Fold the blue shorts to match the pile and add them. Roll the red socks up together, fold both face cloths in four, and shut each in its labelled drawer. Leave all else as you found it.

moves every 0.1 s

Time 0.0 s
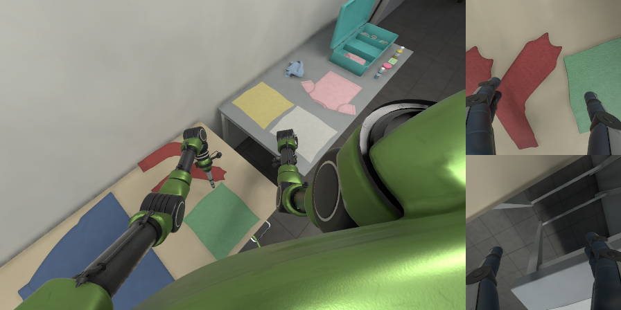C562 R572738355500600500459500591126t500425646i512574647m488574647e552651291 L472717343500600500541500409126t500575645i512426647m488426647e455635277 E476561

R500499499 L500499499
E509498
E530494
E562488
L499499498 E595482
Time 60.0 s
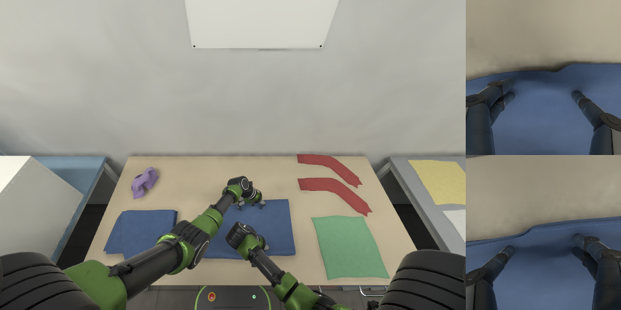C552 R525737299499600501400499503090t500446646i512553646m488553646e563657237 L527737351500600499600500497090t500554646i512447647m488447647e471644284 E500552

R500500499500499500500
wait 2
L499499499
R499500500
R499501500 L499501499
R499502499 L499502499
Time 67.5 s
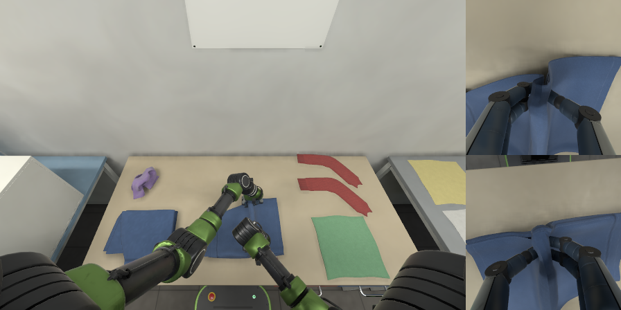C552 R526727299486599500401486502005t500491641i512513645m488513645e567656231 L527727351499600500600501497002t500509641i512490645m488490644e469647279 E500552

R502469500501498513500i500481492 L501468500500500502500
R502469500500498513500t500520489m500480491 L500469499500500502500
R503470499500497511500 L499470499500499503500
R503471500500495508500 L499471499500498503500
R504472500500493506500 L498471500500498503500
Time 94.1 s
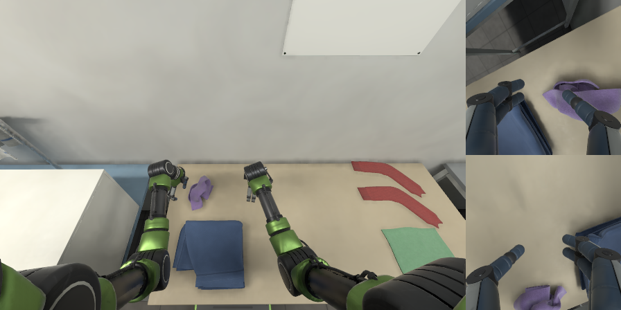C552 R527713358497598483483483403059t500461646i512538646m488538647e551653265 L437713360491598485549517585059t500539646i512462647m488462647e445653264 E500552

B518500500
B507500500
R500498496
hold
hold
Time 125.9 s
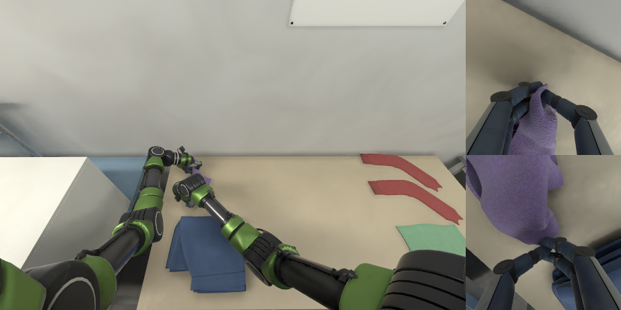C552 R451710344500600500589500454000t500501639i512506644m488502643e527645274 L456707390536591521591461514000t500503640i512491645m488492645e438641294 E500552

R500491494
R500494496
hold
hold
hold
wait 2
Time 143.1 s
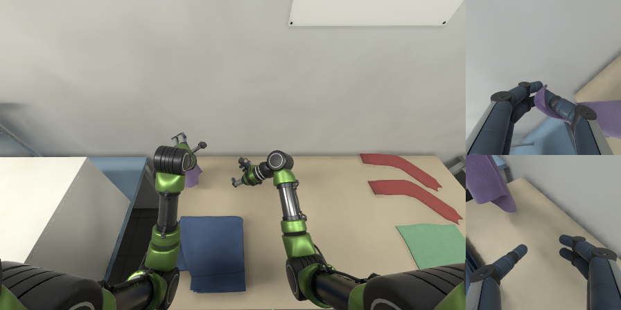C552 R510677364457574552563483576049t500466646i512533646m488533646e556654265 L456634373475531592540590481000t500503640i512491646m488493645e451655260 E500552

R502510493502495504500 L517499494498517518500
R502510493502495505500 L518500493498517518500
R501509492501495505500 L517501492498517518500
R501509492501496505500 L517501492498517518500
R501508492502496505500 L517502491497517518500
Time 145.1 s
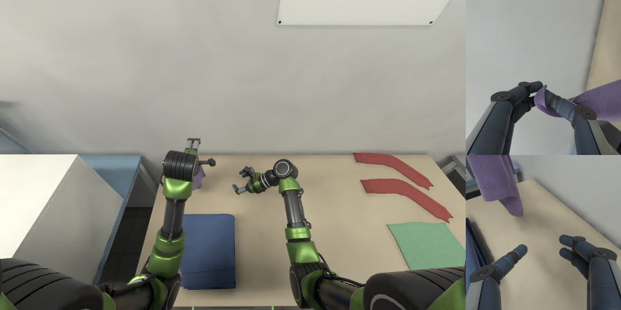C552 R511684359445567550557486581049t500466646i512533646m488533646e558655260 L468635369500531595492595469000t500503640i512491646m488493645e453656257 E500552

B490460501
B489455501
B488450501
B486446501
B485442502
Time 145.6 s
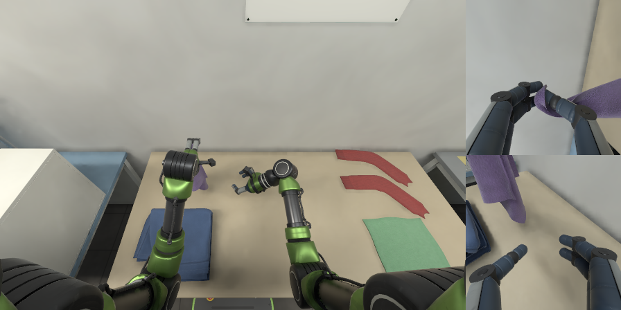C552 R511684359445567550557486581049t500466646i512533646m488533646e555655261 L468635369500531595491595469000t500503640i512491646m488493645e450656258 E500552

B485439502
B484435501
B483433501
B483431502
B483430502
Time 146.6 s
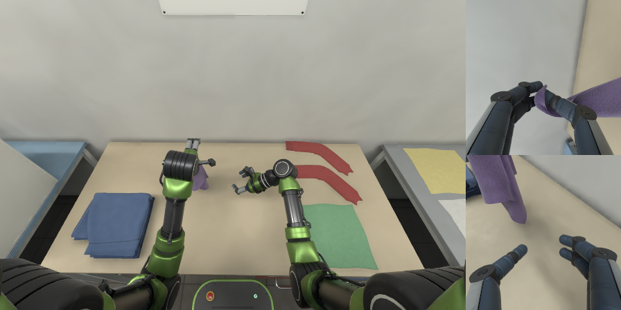C552 R510684360444566550557487581049t500466646i512533646m488533646e553655261 L467635369499531595491595469000t500503640i512491646m488493645e448656258 E500552

B484435501
B484437502
B485440502
B486444501
B488449501
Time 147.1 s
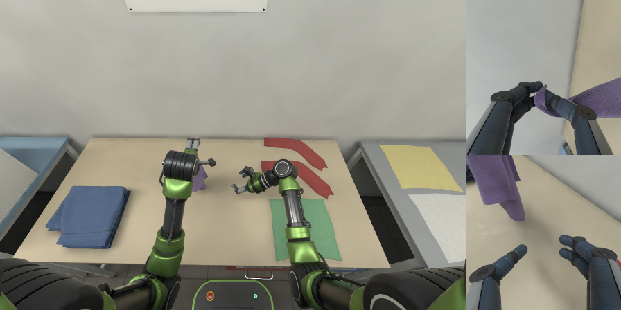C552 R510684360444566550557487581049t500466646i512533646m488533646e554655261 L467635369499531595491595469000t500503640i512491646m488493645e449656258 E500552

B489454501
B490459501
B491464501
B492470501
B494476500
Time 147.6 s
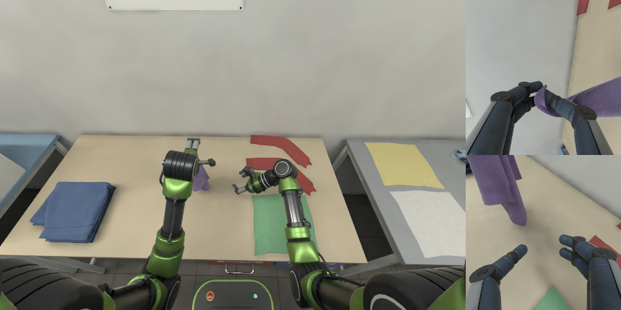C552 R510684360444566550557487581049t500466646i512533646m488533646e556655261 L467635369499531595491595469000t500503640i512491646m488493645e451656257 E500552

B495482500
B497488500
B499494500
hold
hold
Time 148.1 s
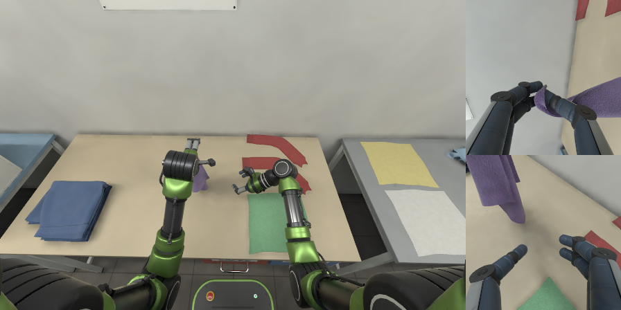C552 R510684360444566550557487581049t500466646i512533646m488533646e557655260 L467635369499531595491595469000t500503640i512491646m488493645e452656257 E500552

hold
hold
hold
hold
hold
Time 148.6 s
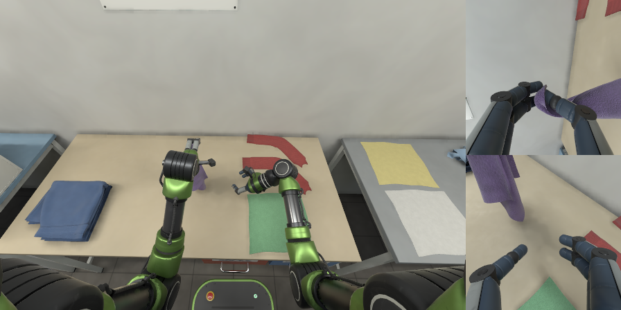C552 R510684360444566550557487581049t500466646i512533646m488533646e557655260 L468635369499531595491595469000t500503640i512491646m488493645e452656257 E500552

hold
hold
hold
hold
hold
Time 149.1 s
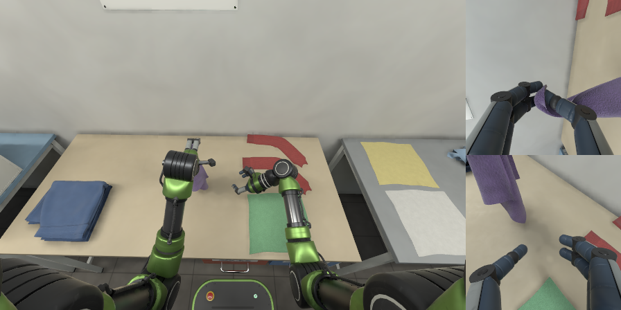C552 R510684360444566550557486581049t500466646i512533646m488533646e557655260 L468635369500531595491595469000t500503640i512491646m488493645e452656257 E500552

hold
hold
hold
hold
hold
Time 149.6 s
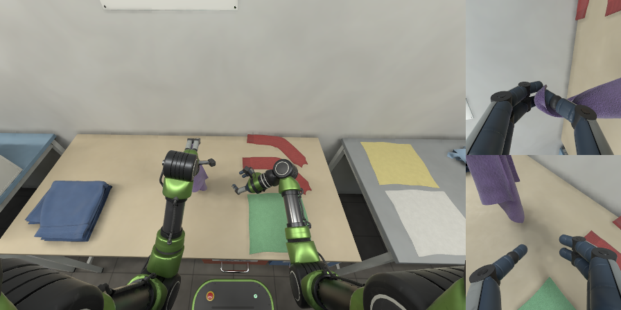C552 R510684359444566550557486581049t500466646i512533646m488533646e557655260 L468635369500531595491595469000t500503640i512491646m488493645e452656257 E500552

hold
hold
hold
hold
hold
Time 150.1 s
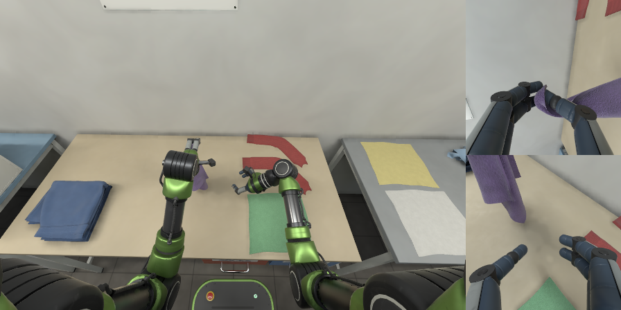C552 R510684360444566550557486581049t500466646i512533646m488533646e557655260 L468635369500531595491595469000t500503640i512491646m488493645e452656257 E500552

hold
hold
hold
hold
hold
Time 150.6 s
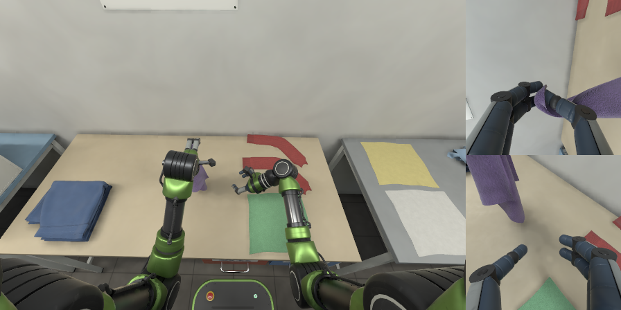C552 R510684360444566550557486581049t500466646i512533646m488533646e557655260 L468635369500531595491595469000t500503640i512491646m488493645e452656257 E500552

hold
hold
hold
hold
hold
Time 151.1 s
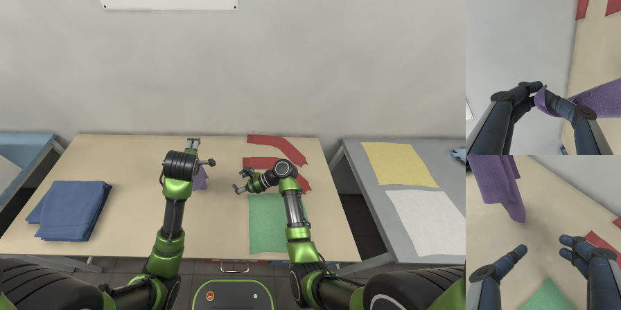C552 R510684360444566550557486581049t500466646i512533646m488533646e557655260 L468635369500531595491595469000t500503640i512491646m488493645e452656257 E500552

hold
hold
hold
hold
hold
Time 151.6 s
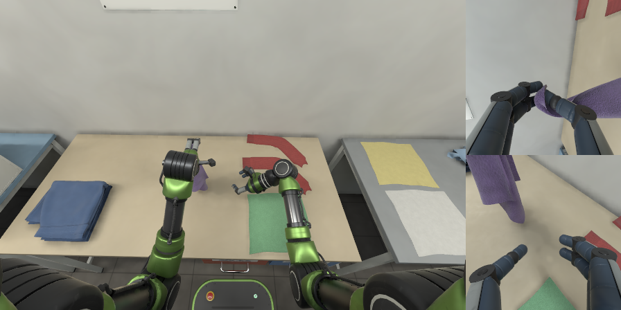C552 R510684360444566550557486581049t500466646i512533646m488533646e557655260 L468635369500531595491595469000t500503640i512491646m488493645e452656257 E500552

hold
hold
hold
hold
hold
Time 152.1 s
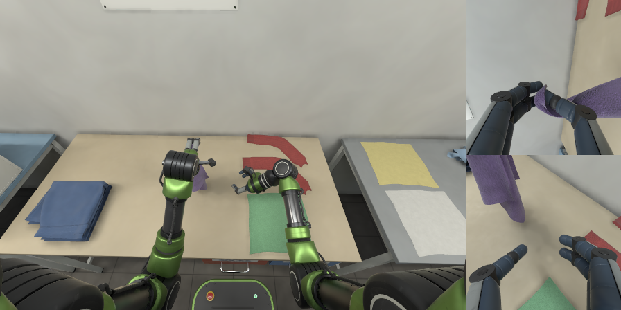C552 R510684360444566550557486581049t500466646i512533646m488533646e557655260 L468635369500531595491595469000t500503640i512491646m488493645e452656257 E500552

hold
hold
hold
hold
hold
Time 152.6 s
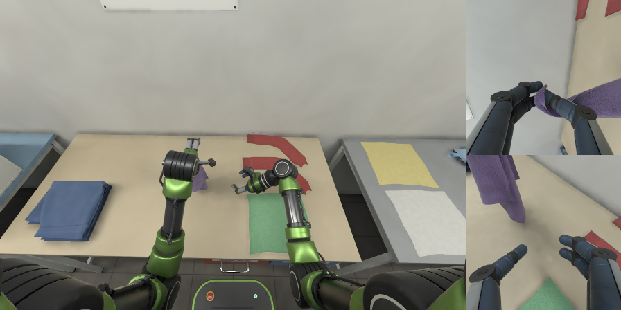C552 R510684360444566550557486581049t500466646i512533646m488533646e557655260 L468635369500531595491595469000t500503640i512491646m488493645e452656257 E500552

hold
hold
hold
hold
hold
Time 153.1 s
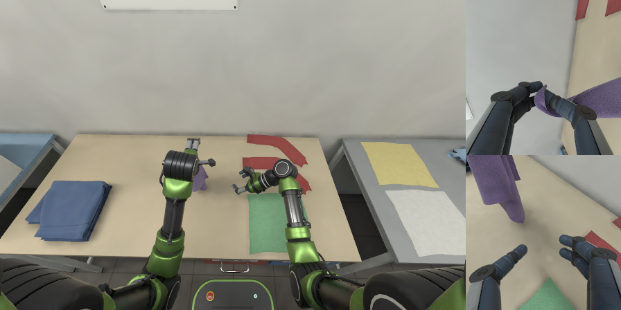C552 R510684360444566550557486581049t500466646i512533646m488533646e557655260 L468635369500531595491595469000t500503640i512491646m488493645e452656257 E500552

hold
hold
hold
hold
hold
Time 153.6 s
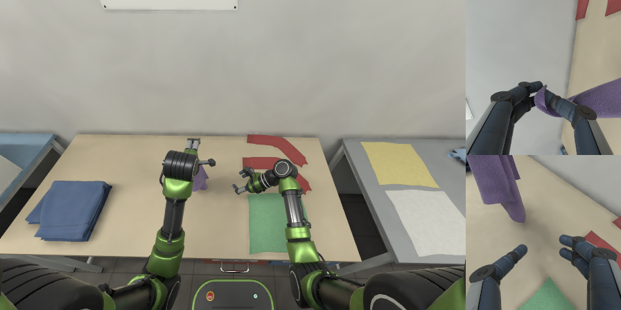C552 R510684360444566550557486581049t500466646i512533646m488533646e557655260 L468635369500531595491595469000t500503640i512491646m488493645e452656257 E500552

hold
hold
hold
hold
hold
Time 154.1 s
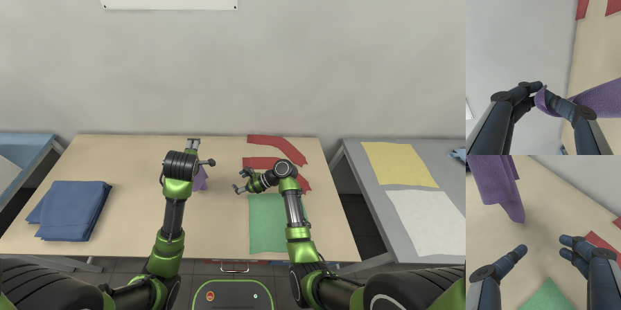C552 R510684360444566550557486581049t500466646i512533646m488533646e557655260 L468635369500531595491595469000t500503640i512491646m488493645e452656257 E500552

hold
hold
hold
hold
hold
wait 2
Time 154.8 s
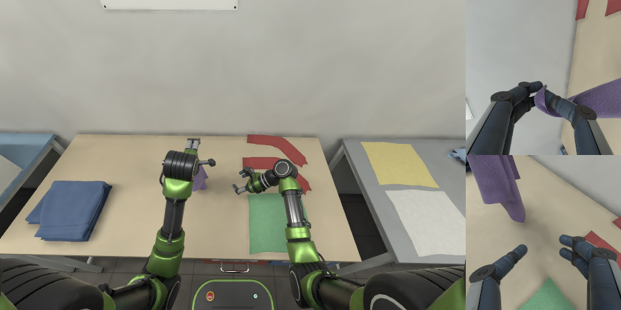C552 R510684360444566550557486581049t500466646i512533646m488533646e557655260 L468635369500531595491595469000t500503640i512491646m488493645e452656257 E500552

hold
hold
hold
hold
hold
hold
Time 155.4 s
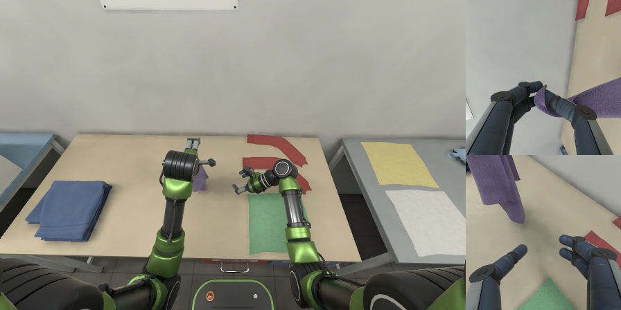C552 R510684360444566550557486581049t500466646i512533646m488533646e557655260 L468635369500531595491595469000t500503640i512491646m488493645e452656257 E500552

hold
hold
hold
hold
hold
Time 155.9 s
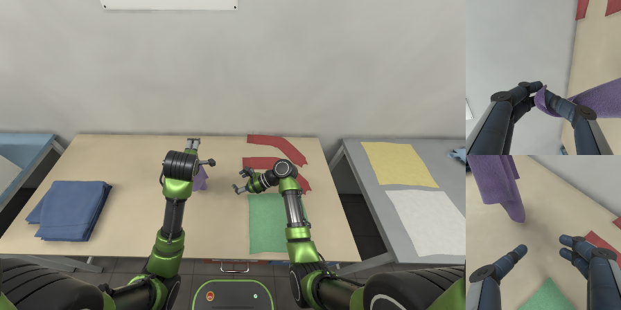C552 R510684360444566550557486581049t500466646i512533646m488533646e557655260 L468635369500531595491595469000t500503640i512491646m488493645e452656257 E500552

hold
hold
hold
hold
R500502504494505499500t500505500i500495500m500495500
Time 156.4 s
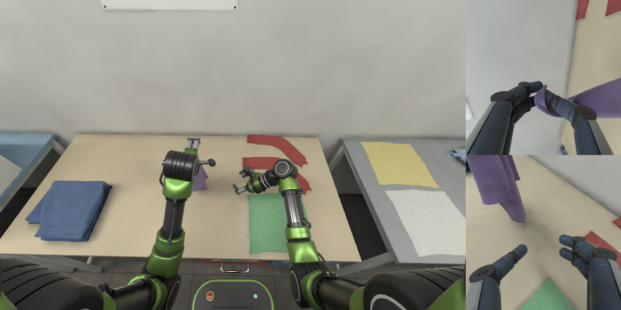C552 R510684360445567550557487581049t500466646i512533646m488532646e557655260 L468635369500531595491595469000t500503640i512491646m488493645e452656257 E500552

R499505509488510499500
R499508513484514498500t500503499i500498500m500498500
R498508514482515498500t500512497i500491498m500491498
R498508512482516498500t500504499i500497499m500497499
R497506511481516498500t500509498i500493499m500493499
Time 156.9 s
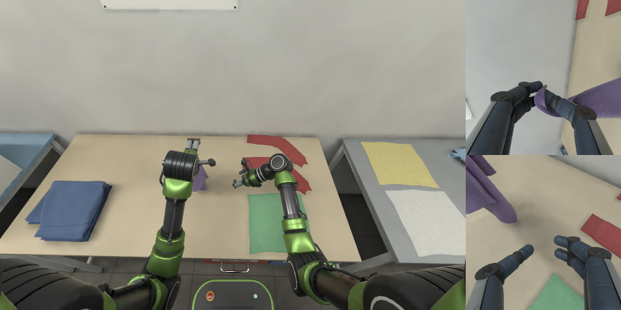C552 R510687364455578543571502570031t500476644i512525645m488524645e556654266 L468635369499531595491595469000t500503640i512491646m488493645e452656257 E500552

R496506509481516498500t500494501i500503501m500504501
R495504509481516498500
R495503508481516498500t500493502
R494502507481516499500
R493502506481516499500
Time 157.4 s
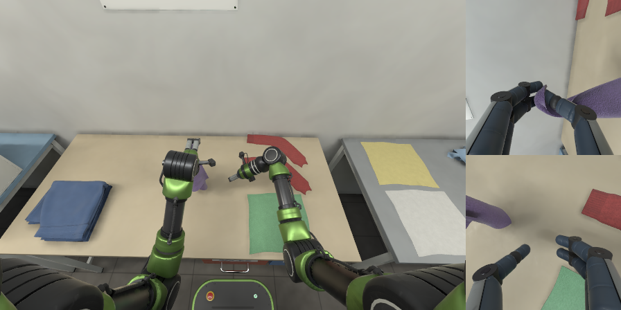C552 R508689368465589529585517550040t500470645i512527646m488528646e554651274 L468635369499531595491595469000t500503640i512491646m488493645e452656257 E500552

R492500505481516499500
R491499504481515499500
R490498503481515499500
R489497502481515499500
R488496501481516499500
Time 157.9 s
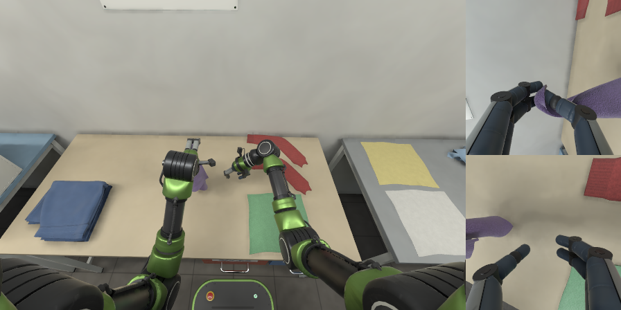C552 R505689369471595513593525528040t500470646i512527646m488528646e552648282 L468635369499531595491595469000t500503640i512491646m488493645e452656257 E500552

R487494501481516499500
R486493500481515499500
R485492500481515500500
R484491500481515500500
R484489500481515500500
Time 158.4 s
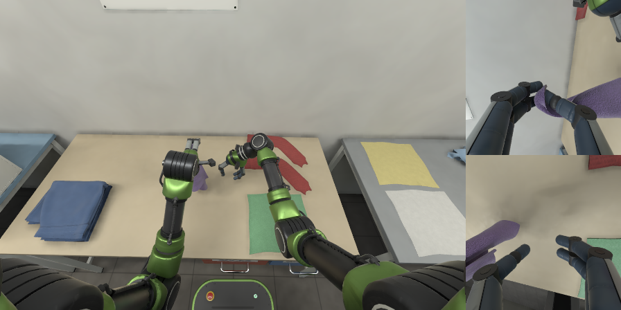C552 R500687369472596493596528500040t500470646i512527646m488528646e549644288 L468635369499531595491595469000t500503640i512491646m488493645e452656257 E500552

R483488499480515500500
R482487499480515500500
R480485499480515500500
R479485499480515500500
R478483499481515500500
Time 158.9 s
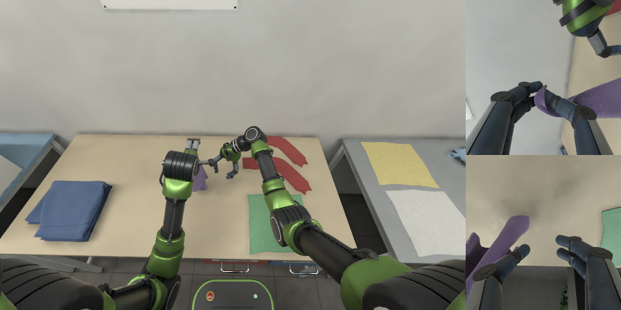C552 R491682369468590471593523470040t500470646i512527646m488528646e546640295 L468635369499531595491595469000t500503640i512491646m488493645e452656257 E500552

R478482499481515501500
R477481499481515501500
R477480500480515501500
R477480500481514501500
R483485500486510501500
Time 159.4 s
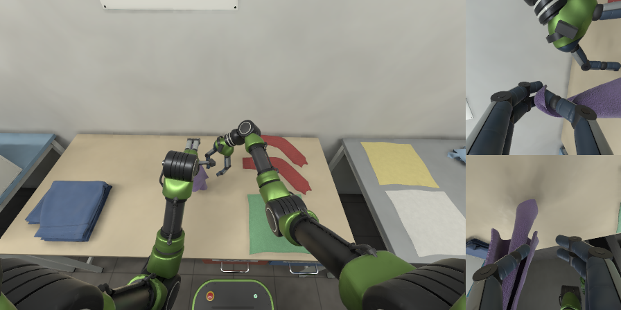C552 R482674369460580455584512447040t500470646i512527646m488528646e543635300 L468635369499531595491595469000t500503640i512491646m488493645e452656257 E500552

hold
hold
hold
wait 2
R500501498t500505500i500496500m500496500
R499503497
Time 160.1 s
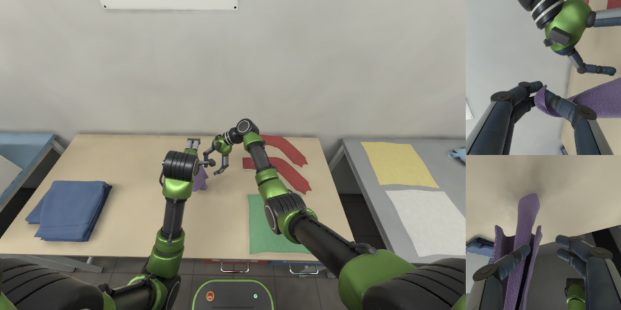C552 R480673368458578453582510444038t500471646i512527646m488527646e542634302 L468635369500531595491595469000t500503640i512491646m488493645e452656257 E500552

R498504496t500505500i500496500m500496500
R497505496t500505500i500496500m500496500
R497505496500500499500t500504500i500496500m500496500
R497505496t500503500m500496500
R497505495t500506498i500496499m500496499
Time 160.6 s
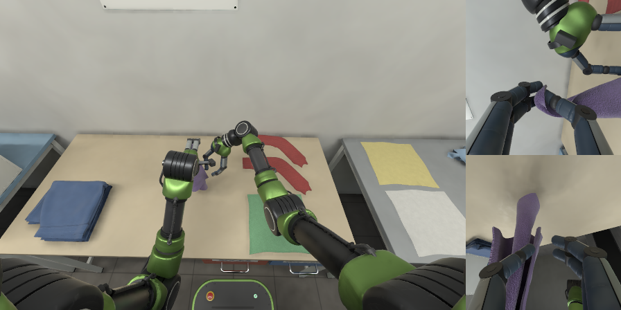C552 R479675368459578453582510444026t500478646i512521646m488522646e541634301 L468635369500531595491595469000t500503640i512491646m488493645e452656257 E500552

R497505495t500501500i500499500m500498500
R498505495t500505499i500497500m500497500
R498506495t500498501i500500501m500500501
R497507495
R495509494
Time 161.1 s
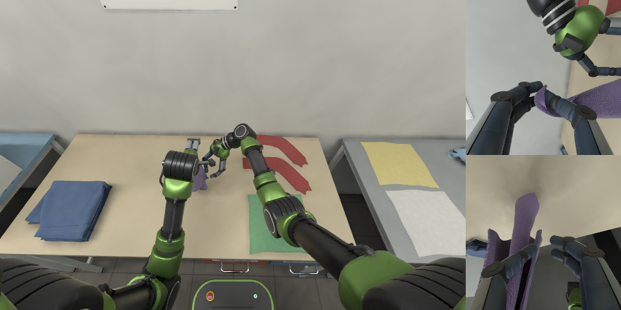C552 R478677366459578453583510444021t500481645i512519647m488519647e541635300 L468635369500531595491595469000t500503640i512491646m488493645e452656257 E500552

R495509493
R495510492
R496508493
R497506494
R498505495
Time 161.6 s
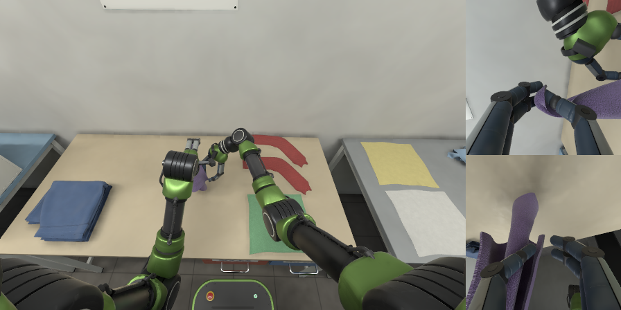C552 R476681364459578453583510444022t500480646i512519647m488519647e540637298 L468635369500531595491595469000t500503640i512491646m488493645e452656257 E500552

R498505495
R499505495
R499505495
hold
R500501497
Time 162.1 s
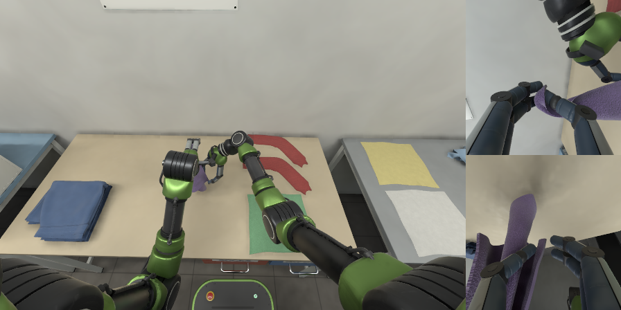C552 R475683362459578453582510444022t500480646i512519647m488519647e540637297 L468635369500531595491595469000t500503640i512491646m488493645e452656257 E500552

hold
hold
hold
Rt500505500i500495500m500495500
hold
Rt500505500i500495500m500495500
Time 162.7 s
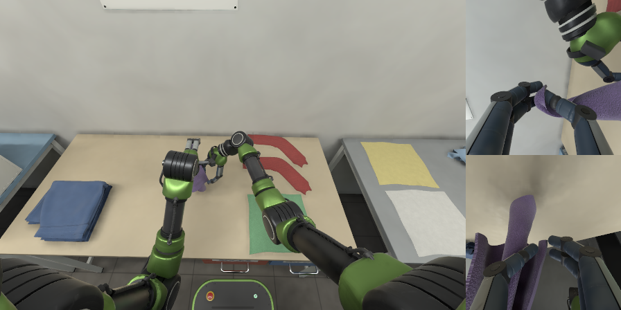C552 R475684362459578453582510444014t500484646i512515647m488515647e540638296 L468635369500531595491595469000t500503640i512491646m488493645e452656257 E500552

Rt500505500i500495500m500495500
Rt500505500i500495500m500495500
Rt500505500i500495500m500495500
Rt500505500i500494500m500495500
Rt500505500i500494500m500495500
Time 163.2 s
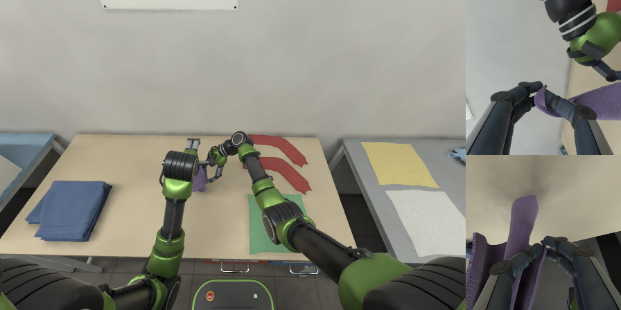C552 R475683362459578453582510444000t500491646i512508647m488509647e540638296 L468635369500531595491595469000t500503640i512491646m488493645e452656257 E500552

Rt500505500i500494500m500494500
Rt500506500i500494500m500494500
Rt500507499i500494499m500493499
Rt500509496i500493497m500492497
Rt500521489i500483492m500483492
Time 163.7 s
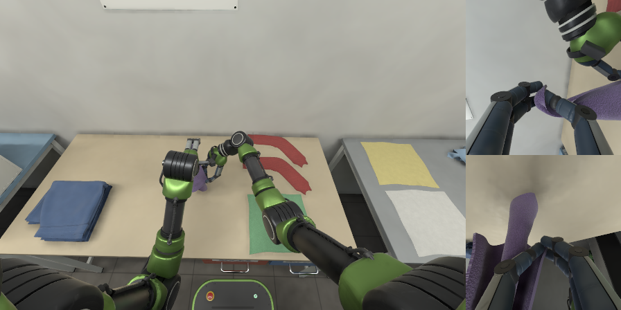C552 R475683362459578453582510444000t500493647i512504648m488506648e540638296 L468635369500531595491595469000t500503640i512491646m488493645e452656257 E500552

Rt500530481i500476487m500475486
Rt500532478i500475485m500473484
Rt500531479
Rm500474485
Ri500478487
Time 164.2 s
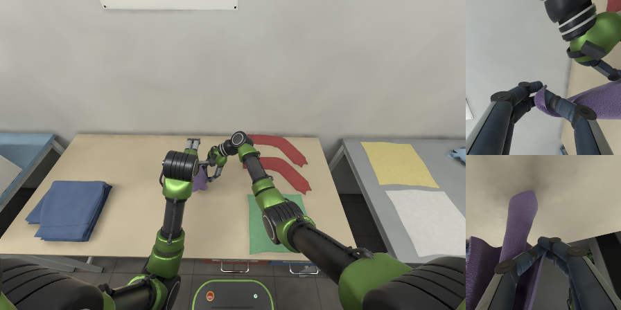C552 R475683362459578453582510444000t500496646i512500646m488505647e540638296 L468635369500531595491595469000t500503640i512491646m488493645e452656257 E500552

hold
hold
hold
hold
hold
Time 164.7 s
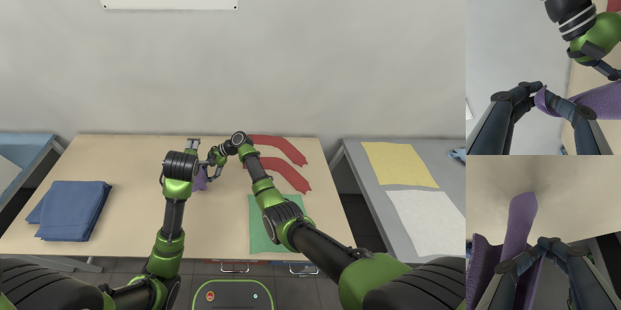C552 R475683362459578453582510444000t500495646i512500646m488505647e540638296 L468635369500531595491595469000t500503640i512491646m488493645e452656257 E500552

hold
hold
hold
hold
R507497499503502499500 L498501499498497495500
R513495499506504498500 L496502499496493489500
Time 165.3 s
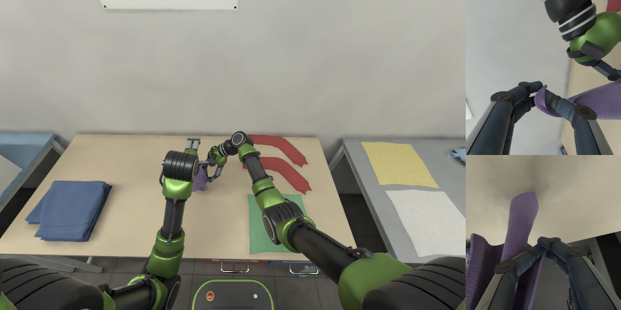C552 R476683362459578453582510444000t500495646i512500646m488505647e541638296 L468635369499531595493595469000t500503640i512491646m488493645e452656257 E500552

R518494499508505496500 L495503499494490485500
R519493499509505496500 L495503499493489484500
R519492499508505496500 L495503500493490485500
R517491499508504497500 L495502500494491486500
R517491500507504497500 L495502500495492487500
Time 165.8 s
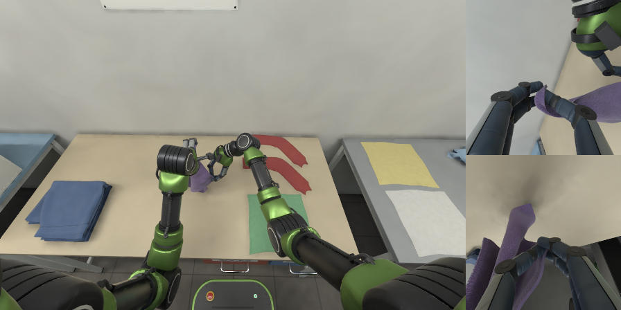C552 R483681362460585465579512440000t500496646i512500646m488505647e544644289 L465637369494540591516591461000t500503640i512491646m488493645e452655261 E500552

R516490500507503497500 L496502499495492488500
R516490500506504497500 L496502499495492488500
R516490500506504497500 L496502500496492489500
R516489500506504497500t500529480 L496502500496493489500
R516487501506503497500 L496502499495493489500
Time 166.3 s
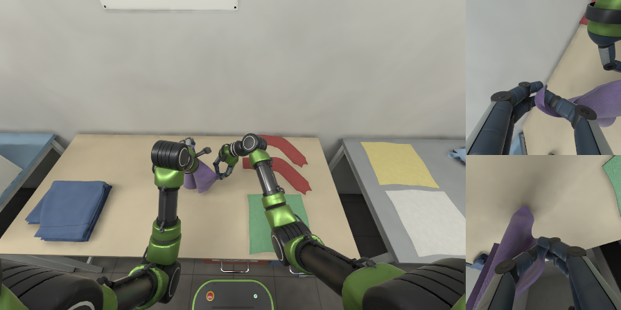C552 R489677363462589475576515437000t500496645i512499646m488505647e547646284 L463638369491547588535584459000t500503640i512491645m488493645e452655264 E500552

R515485501506503497500 L495502499495492488500
R515484501506503497500 L496502500495492488500
R515484501506503497500 L496502500495492488500
R515484501506503497500 L496502500496493488500
R514485501506503497500 L496502499496493489500
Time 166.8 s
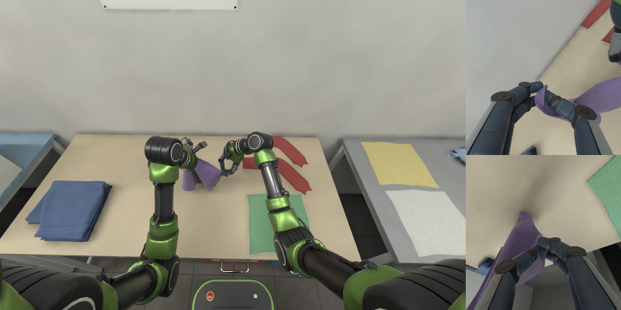C552 R495672364464592483574517435000t500496645i512499646m488505647e548648281 L462639369490554584551575458000t500503640i512491645m488493645e451654267 E500552

R511485500505503497500 L496502499496494490500
R509485500505503498500 L496501499496494491500
R508485501505503498500 L497501499496494491500
R508485501505503498500 L497501500497494491500
R508485501505503498500 L497501500497494491500
